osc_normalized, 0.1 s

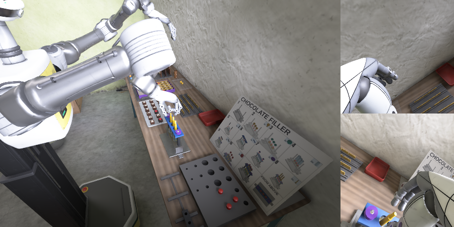R 579 -48 190, 4 -2 -100, 99 -12 5, 30, tips 15 28 134, 26 74 135, 6 74 136, -11 43 71. L 656 252 472, 0 0 -100, -100 0 0, 104, tips 9 10 133, 25 -112 135, 6 -113 135, -11 -113 131. Base. Camera 371 -698 697, 24 76 -60, 94 -33 -4

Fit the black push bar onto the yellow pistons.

[-0.011, -0.067, 0.049, -0.001, 0.000, 0.014, 0.32, 0.000, 0.000, 0.000, 0.000, 0.000, 0.000, 0.000, 0.000, 0.000, 0.000, 0.000, 0.000, 0.000, 0.000, 0.000, 0.000, 0.000, 0.000, -1.00, 0.000, 0.000, 0.000, 0.000, 0.000, 0.000, 0.000, 0.000, 0.000, 0.000, 0.000, 0.000, 0.000, 0.000, 0.000]
